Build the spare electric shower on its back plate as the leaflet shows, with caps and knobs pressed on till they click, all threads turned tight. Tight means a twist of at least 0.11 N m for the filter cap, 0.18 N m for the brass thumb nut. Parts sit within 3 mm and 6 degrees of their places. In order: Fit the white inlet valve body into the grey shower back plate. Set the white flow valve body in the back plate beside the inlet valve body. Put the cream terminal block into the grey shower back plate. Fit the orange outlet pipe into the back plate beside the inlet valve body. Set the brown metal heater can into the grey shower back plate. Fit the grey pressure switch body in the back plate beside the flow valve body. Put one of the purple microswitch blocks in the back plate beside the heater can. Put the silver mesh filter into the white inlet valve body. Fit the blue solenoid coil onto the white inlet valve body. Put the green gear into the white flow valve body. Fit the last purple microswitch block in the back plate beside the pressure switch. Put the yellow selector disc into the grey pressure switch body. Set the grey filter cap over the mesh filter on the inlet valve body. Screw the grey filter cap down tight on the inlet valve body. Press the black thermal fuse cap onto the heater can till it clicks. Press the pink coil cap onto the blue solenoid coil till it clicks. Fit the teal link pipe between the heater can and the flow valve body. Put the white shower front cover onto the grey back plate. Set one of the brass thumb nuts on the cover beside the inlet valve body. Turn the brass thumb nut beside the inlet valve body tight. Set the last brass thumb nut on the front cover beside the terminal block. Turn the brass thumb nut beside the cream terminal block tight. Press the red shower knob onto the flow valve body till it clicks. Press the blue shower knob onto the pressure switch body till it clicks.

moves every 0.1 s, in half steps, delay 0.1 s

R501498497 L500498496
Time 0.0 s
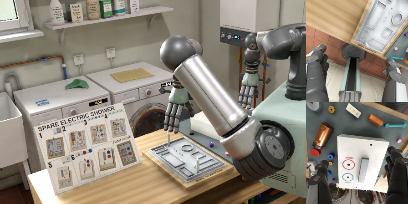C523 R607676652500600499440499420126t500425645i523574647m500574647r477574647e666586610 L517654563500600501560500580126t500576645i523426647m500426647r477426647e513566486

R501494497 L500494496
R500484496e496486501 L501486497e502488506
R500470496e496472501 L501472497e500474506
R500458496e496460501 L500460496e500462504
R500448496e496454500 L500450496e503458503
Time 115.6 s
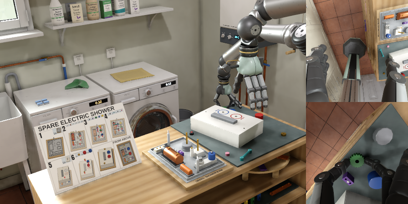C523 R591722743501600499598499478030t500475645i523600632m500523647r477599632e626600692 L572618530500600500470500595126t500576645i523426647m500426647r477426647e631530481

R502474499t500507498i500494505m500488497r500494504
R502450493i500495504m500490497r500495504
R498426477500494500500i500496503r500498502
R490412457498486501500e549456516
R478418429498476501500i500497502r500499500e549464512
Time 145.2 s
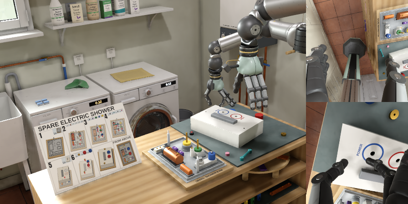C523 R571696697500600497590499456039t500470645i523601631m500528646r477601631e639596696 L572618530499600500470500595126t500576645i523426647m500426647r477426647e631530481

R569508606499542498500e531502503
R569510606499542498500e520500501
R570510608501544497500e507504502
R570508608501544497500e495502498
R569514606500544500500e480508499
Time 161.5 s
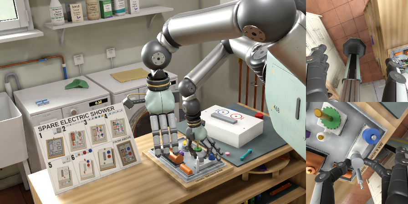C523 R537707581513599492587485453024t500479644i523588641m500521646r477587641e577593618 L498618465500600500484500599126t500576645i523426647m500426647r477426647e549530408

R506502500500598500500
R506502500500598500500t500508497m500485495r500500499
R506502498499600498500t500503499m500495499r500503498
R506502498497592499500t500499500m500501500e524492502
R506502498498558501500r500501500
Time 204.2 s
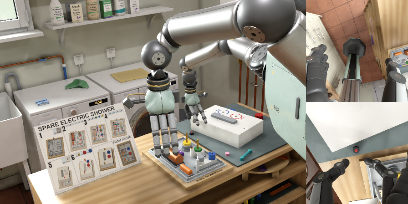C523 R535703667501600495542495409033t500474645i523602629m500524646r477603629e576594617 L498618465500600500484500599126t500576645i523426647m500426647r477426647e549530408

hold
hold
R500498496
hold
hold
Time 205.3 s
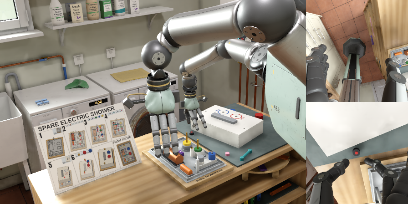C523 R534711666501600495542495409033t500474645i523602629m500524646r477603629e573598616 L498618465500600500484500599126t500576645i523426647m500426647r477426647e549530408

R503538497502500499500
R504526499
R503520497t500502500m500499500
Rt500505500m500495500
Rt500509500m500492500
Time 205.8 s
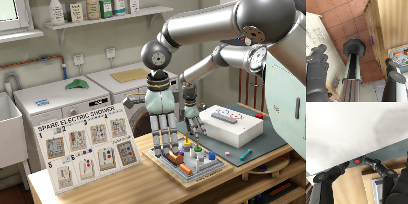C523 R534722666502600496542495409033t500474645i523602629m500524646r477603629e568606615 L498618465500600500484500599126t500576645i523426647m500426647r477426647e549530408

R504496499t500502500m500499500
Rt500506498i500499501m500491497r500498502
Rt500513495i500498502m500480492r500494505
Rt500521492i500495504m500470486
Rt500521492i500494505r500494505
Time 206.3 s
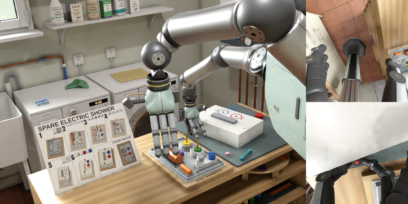C523 R535722666502600496542495409021t500480644i523602629m500518646r477602630e568606614 L498618465500600500484500599126t500576645i523426647m500426647r477426647e549530408

R503494497i500494505r500494505
R503476497t500519492i500494505m500472487r500494505
R502452495i500493505r500493505
R500426489500502500500i500493504
R496408478500506500500i500493504
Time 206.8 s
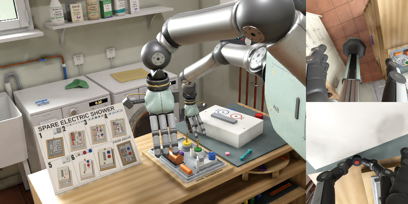C523 R534717666502600496542496409017t500482644i523593636m500517645r477592638e571602616 L498618465500600500484500599126t500576645i523426647m500426647r477426647e549530408

R486404456498512501500i500493504r500497502
R474412435498518501500
R462440414500524500500i500494503r500497502
R454468400500530500500i500494503r500499500e515494501
R450488395497532499500
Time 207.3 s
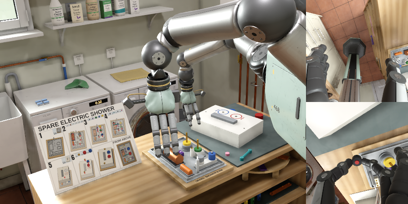C523 R528695653501600496529496404017t500482644i523584642m500517645r477587641e582587618 L498618465500600500484500599126t500576645i523426647m500426647r477426647e549530408

R448496395498532501500
R450498393500532500500i500497502r500496502
R453500391500532500500
R451502392498530501500r500495503
R454506400498530501500
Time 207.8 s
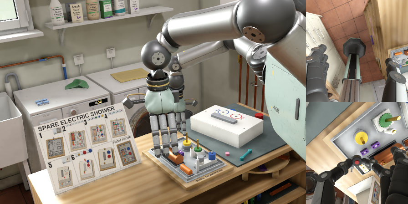C523 R514694624500600496499496400017t500482644i523579645m500517645r477584643e581589618 L498618465500600500484500599126t500576645i523426647m500426647r477426647e549531408

R460514415498526501500
R471522434497520499500
R485528459500512500500
R494530479
R500518494
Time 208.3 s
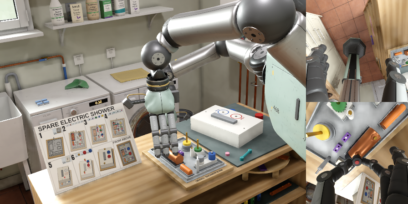C523 R505698605500600495479495402017t500482644i523578645m500517645r477581644e571596616 L498618465500600500484500599126t500576645i523426647m500426647r477426647e549531408

R504504499498500501500
hold
hold
hold
hold
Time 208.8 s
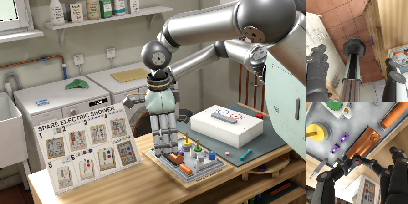C523 R504702603499600495478495403017t500482644i523578645m500517645r477581644e571596616 L498618465500600500484500599126t500576645i523426647m500426647r477426647e550530408

hold
R502496499502500499500
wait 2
R504498499
hold
R504502499
R501506497
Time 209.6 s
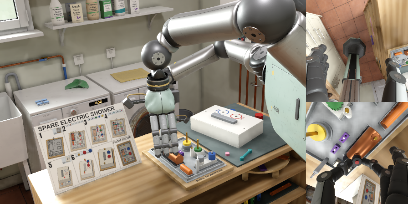C523 R504702604500600495478495403017t500482644i523578645m500517645r477581644e570597616 L498618465500600500484500599126t500576645i523426647m500426647r477426647e549530408

R501510497
R501510497
R503506497
R503502497
hold
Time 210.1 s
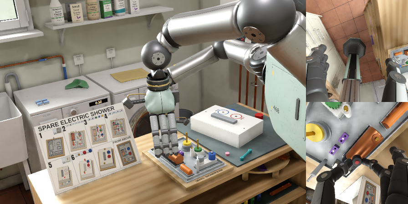C523 R504704604500600495478495403017t500482644i523578645m500517645r477581644e569597616 L498618465500600500484500599126t500576645i523426647m500426647r477426647e550530408

hold
hold
R502498499499502498500t500528485i500502499m500459474r500501499
Rt500536478i500501499m500451462
R502502499501500497500t500536477m500450460r500500499
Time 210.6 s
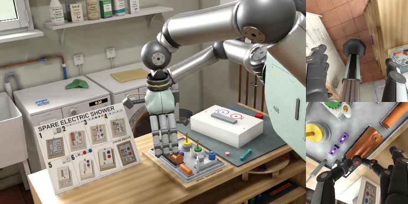C523 R504705604500600495478495403017t500482644i523578645m500517645r477581644e569598616 L498618465500600500484500599126t500576645i523426647m500426647r477426647e550530408

R504506499t500536477i500499500r500498501
R504512499m500449460r500497501
R503518497t500535478
R503524497
R504528499
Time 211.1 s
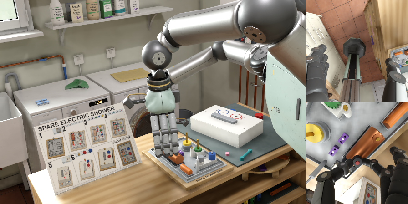C523 R504705604501600496477496403016t500484643i523578645m500517645r477579644e568599615 L498618465499600500484500599126t500576645i523426647m500426647r477426647e549530408

R504528499
hold
hold
hold
R505518496t500531483m500452467r500499500
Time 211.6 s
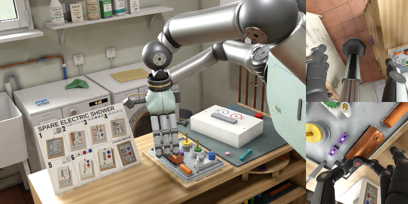C523 R504706604500600496477496403015t500484642i523578645m500518645r477578645e567599615 L498618465499600500484500599126t500576645i523426647m500426647r477426647e549531409

R505510496t500528485m500455471
R503506497t500526487m500457474
R505502496t500520491m500467483
R505500496t500507497m500487496
Rt500500499m500499500
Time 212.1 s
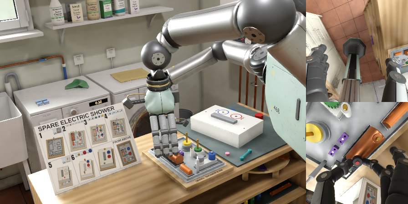C523 R504706604501600495477496403017t500483643i523578645m500517645r477577645e568599615 L498618465500600500484500599126t500576645i523426647m500426647r477426647e549531409

Rm500501500
Rt500500499
hold
Rt500498500i500502499m500502500r500502499
Rt500497500m500503500
hold
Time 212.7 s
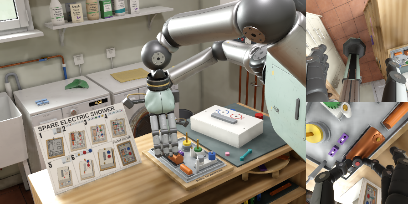C523 R504706604501600496478496403022t500481642i523578645m500520646r477577645e568599615 L498618465500600500484500599126t500576645i523426647m500426647r477426647e550530408

Rr500501500
R502496499t500498501i500509496m500501500r500508496
R504484499505502502500t500497502i500515492m500501501r500515492
R504472499508502504500t500497502i500514492m500502501r500514492
R504472499t500497502i500513491r500515490
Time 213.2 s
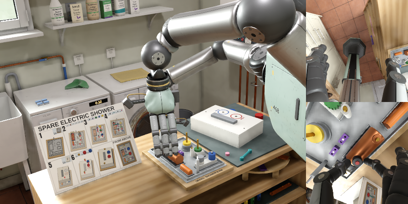C523 R504705604501600497477497403028t500477643i523587641m500523646r477585641e568598615 L498618465500600500484500599126t500576645i523426647m500426647r477426647e550530408

R503478497t500498501i500510492r500511492
R501486497
Ri500505496r500504496
R502498499r500502498
Rt500501500m500498500
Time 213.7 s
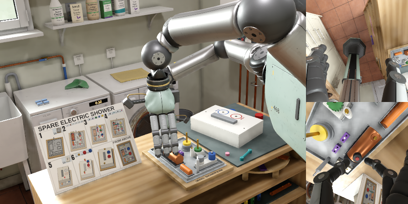C523 R504701604500600499477499403032t500475645i523602629m500524647r477601630e570597616 L498618465500600500484500599126t500576645i523426647m500426647r477426647e550530408

Rt500505500m500495500
hold
Rt500505500m500495500
Rt500505500m500495500
Rt500505500m500495500
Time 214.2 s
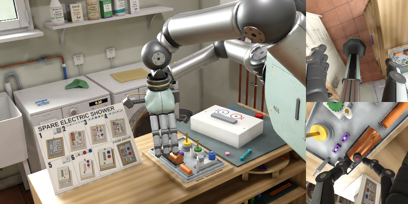C523 R504701604500600499477499403022t500479645i523603629m500519647r477602629e570597616 L498618465500600500484500599126t500576645i523426647m500426647r477426647e550530408

Rt500505500m500495500
Rt500505500m500495500
Rt500505500m500495500
Rt500505500m500494500
Rt500505500m500494500
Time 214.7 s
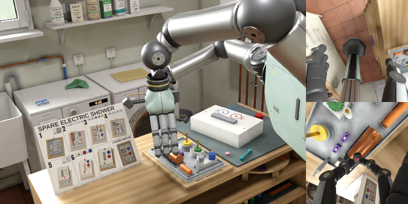C523 R504701604500600499477499403008t500486645i523603629m500512647r477602629e570597616 L498618465500600500484500599126t500576645i523426647m500426647r477426647e550530408

Rt500505500m500494500
Rt500505500m500495499
Rt500505500
Rt500502499m500495498
Rt500510495i500498502m500483492r500497503
Rt500505498i500492506m500490496r500494505
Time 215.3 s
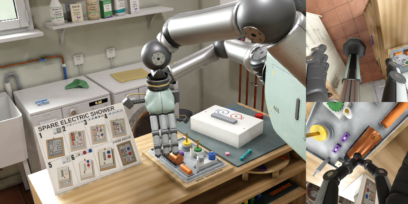C523 R504701604500600499477499403000t500492645i523603629m500506647r477602629e570597616 L498618465500600500484500599126t500576645i523426647m500426647r477426647e550530408

Rt500502499i500492506m500494498r500494505
Rm500495498r500494505
Ri500494504m500495498r500494505
R504502499r500494505
R504508499t500502499r500497502
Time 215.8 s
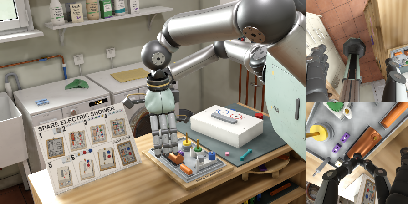C523 R504701604500600499477499403000t500491645i523593636m500505647r477594636e570597616 L498618465500600500484500599126t500576645i523426647m500426647r477426647e550530408

R501512497r500501499
R502514499m500496498r500503498
R502522499
R503530501
R503530501t500505497i500502499m500494498r500504496
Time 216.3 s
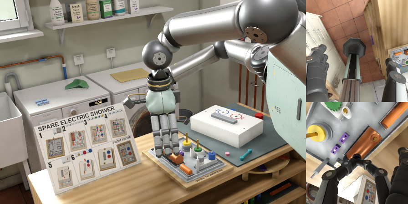C523 R504702603499600499477499403000t500490645i523591638m500504645r477592638e569597616 L498618465499600500484500599126t500576645i523426647m500426647r477426647e549530408

Ri500503498r500504497
Rt500506498i500504498r500504497
Ri500503498
hold
R503518503t500507499i500503498m500493500
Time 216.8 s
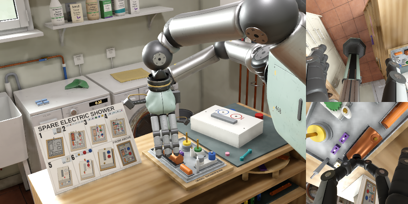C523 R504702603499600499477499403000t500489644i523595635m500504644r477597634e569598616 L498618464499600500484499599126t500576645i523426647m500426647r477426647e549531409

R503510501
R503500501
R503490501m500493498r500501499
R503470501m500492497
R503450497t500507497m500490496
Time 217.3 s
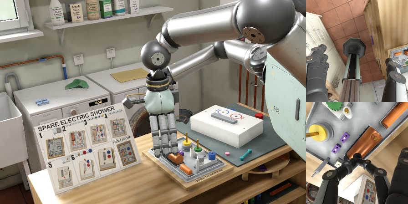C523 R504701604500600499477499403000t500491645i523596635m500504646r477598634e570597616 L497618466500600500484500599126t500576645i523426647m500426647r477426647e549531409

R507450495t500508497i500501499m500489495r500500499
R507472495501500502500t500508496m500488494
Rt500509496m500487494r500501499
Rt500510496i500501499m500485493r500502498
R502498499t500509496i500500499m500486493r500501499 L502500499
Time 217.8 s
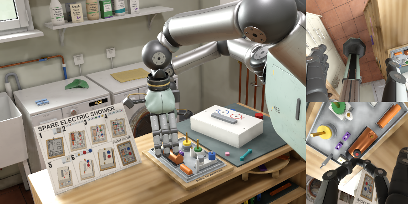C523 R505693603499600499477499403000t500491645i523595636m500504646r477594637e572594617 L498618465499600500484500599126t500576645i523426647m500426647r477426647e550530408

R508484499500498500500t500502499i500497502m500497499r500498502
R519464499500496500500i500499500m500497498r500501500
R549464501500490500500t500499499i500503498m500500499r500504497
R583478505498482501500t500492500m500509500r500505496
R608500509497476499500t500485500i500510492m500518501
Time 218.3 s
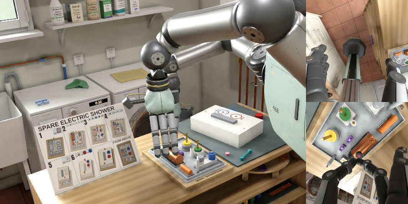C523 R511688604499600499482499402000t500490645i523590639m500505646r477593637e578590618 L498618465500600500484500599126t500576645i523426647m500426647r477426647e550530408

R619514511497474499500t500485500i500507495m500518501r500510492
R619524509497474499500i500505496e577454495
R623528510497474499500
R619528509498474501500t500498500i500505496r500504496
R619528509498472501500i500505495r500503497
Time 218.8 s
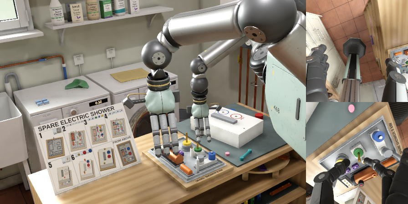C523 R540692607501600497504497400030t500475645i523598634m500523647r477600631e599576617 L498618465500600500484500599126t500576645i523426647m500426647r477426647e550530408

R616538508497474499500t500501500i500504496m500499499
R607550507497478499500i500503497r500503498e527488492
R584560507498482501500i500502498
R553564504498488501500
R530560501499492498500
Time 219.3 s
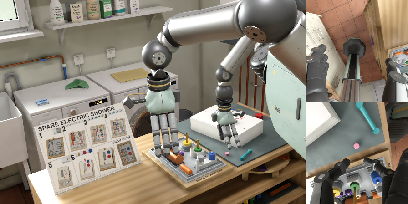C523 R568704610501600495526495404030t500475645i523599632m500523646r477601630e609569614 L498618465500600500484500599126t500576645i523426647m500426647r477426647e549530408

R515548499
R506526498i500503498
R504506499
Ri500504496
hold
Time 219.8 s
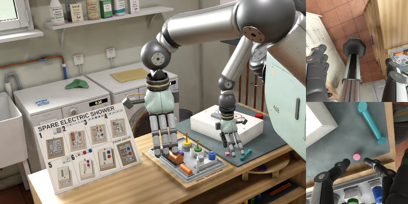C523 R572715610502600495530494405029t500475645i523600631m500523646r477602629e604574616 L498618465500600500484500599126t500576645i523426647m500426647r477426647e549530408

hold
hold
R499500498
R497500497
hold
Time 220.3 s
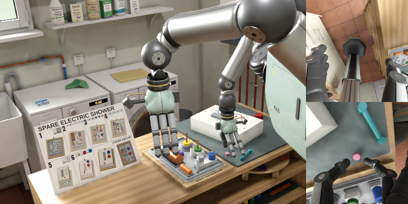C523 R572715610502600495529494405029t500475645i523602629m500523646r477602629e604575616 L498618465500600500484500599126t500576645i523426647m500426647r477426647e549530408

hold
R504516499501500502500
R506532498
R504532499 L502498499
R502520499t500502500m500499500
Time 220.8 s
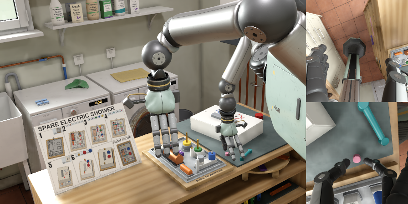C523 R572719610501600495529495405029t500475645i523602629m500523646r477602629e601577617 L498618465500600500484500599126t500576645i523426647m500426647r477426647e549530408

R504510499t500505500m500496500
Rt500508500m500492500
hold
R503500497t500504499i500499501m500495499r500499501
Rt500508497i500496504m500489496r500494505
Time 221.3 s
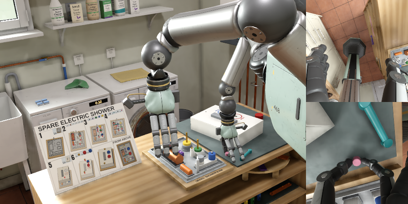C523 R572722610501600496529495405018t500481645i523602629m500516646r477602629e599579618 L498618465500600500484500599126t500576645i523426647m500426647r477426647e549530408

Rt500512495i500494505m500482492
Rt500512496i500494505r500494505
R501494497t500512496i500494505r500494505
R500476494i500494505r500494505e522490496
R494454489i500493505r500493505
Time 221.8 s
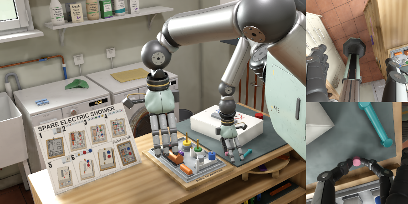C523 R572721610501600495529495405014t500483644i523596635m500515645r477595636e599579617 L498618465500600500484500599126t500576645i523426647m500426647r477426647e549530408

R475436473i500493505
R455426455
R442428441i500496503r500496502
R433434433
R436450436i500499500r500496502
